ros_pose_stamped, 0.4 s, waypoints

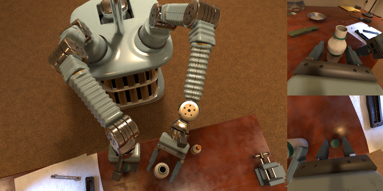R 679 -110 778, 35 -8 -93, -23 -97 0, 44. L 725 -4 813, 72 -60 -34, -64 -77 0, 70. Camera 748 -67 1663, -33 8 -94, 24 97 0
right_pose: {position: {x: 0.6787, y: -0.1097, z: 0.7780}, orientation: {x: 0.976, y: -0.116, z: 0.182, w: 0.021}}
right_gripper: {position: 0.0438}
left_pose: {position: {x: 0.7252, y: -0.0037, z: 0.8128}, orientation: {x: 0.769, y: -0.281, z: 0.540, w: 0.195}}
left_gripper: {position: 0.0697}

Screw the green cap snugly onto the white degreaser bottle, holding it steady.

right_pose: {position: {x: 0.6788, y: -0.1092, z: 0.7777}, orientation: {x: 0.976, y: -0.116, z: 0.182, w: 0.021}}
right_gripper: {position: 0.0298}
left_pose: {position: {x: 0.7252, y: -0.0036, z: 0.8126}, orientation: {x: 0.769, y: -0.281, z: 0.539, w: 0.196}}
left_gripper: {position: 0.0557}
